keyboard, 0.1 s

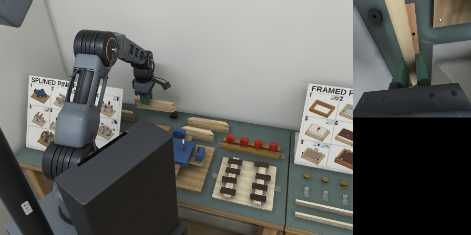R -156 736 1076, 0 100 1, -27 1 -96, 17. Base. Camera 882, -3 61 79, 100 4 0

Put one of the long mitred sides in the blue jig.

> d15 r2 s22 x17
